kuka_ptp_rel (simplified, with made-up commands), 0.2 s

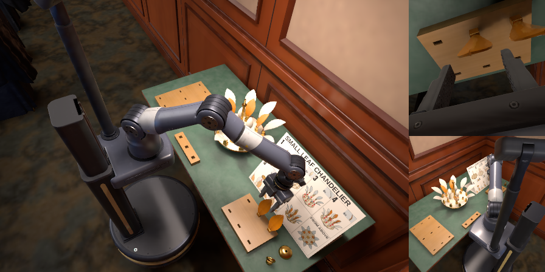R joints 50 66 46 -13 79 -46, 393 -477 114, -29 0 -96, -2 -100 0, 61. Torso joints 559. Base. Camera -55 -752 1096, 31 55 -78, 88 -48 1

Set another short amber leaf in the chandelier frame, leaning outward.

PTP_REL {A1 0.27, A2 1.09, A3 1.27, A4 0.10, A5 -2.55, A6 -0.05}
